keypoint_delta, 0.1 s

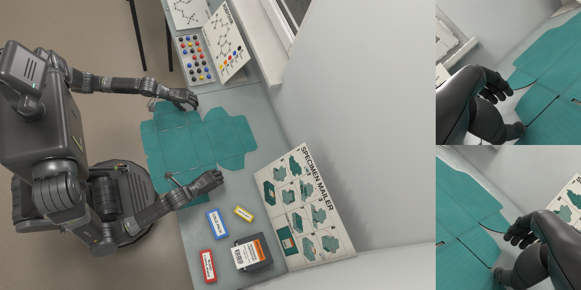R 89 1171 383, 37 88 29, 70 -47 53, 44, tips 14 17 124, 21 76 125, 4 77 125, -12 77 122, -27 79 109. L -19 1171 734, 47 88 -2, -88 47 4, 43, tips 15 -18 124, 21 -76 125, 4 -76 125, -12 -77 122, -27 -79 109. Base. Camera 1200, 9 90 42, 99 -10 0

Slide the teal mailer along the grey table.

R471500500496503498502499503t501498501i500500500m500499500r500499500l500500500 L470502500496501499504497499t500504500i500500500m499500500r500500500l500499500 B500500500
